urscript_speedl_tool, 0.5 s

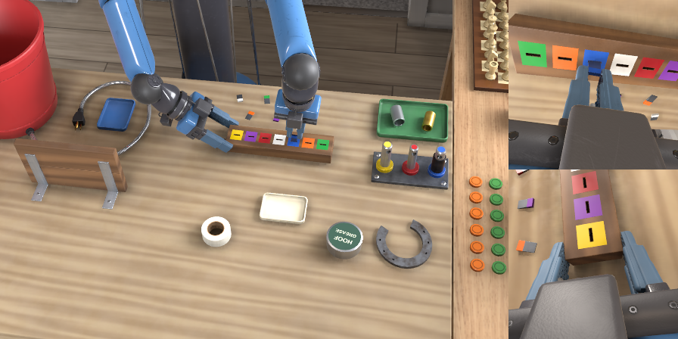R -130 1312 1137, 78 61 -14, -18 0 -98, 60. L 26 1277 1113, -6 99 15, -98 -9 19, 13. Camera 1338, -4 79 62, 100 5 0

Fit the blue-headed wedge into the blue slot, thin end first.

speedl(in_tool([0.000, 0.000, 0.000, 0.00, 0.00, 0.00]), a=5) # right
rq_move(120) # right
speedl(in_tool([0.002, 0.001, 0.008, 0.09, 0.00, -0.03]), a=5) # left
rq_move(245) # left
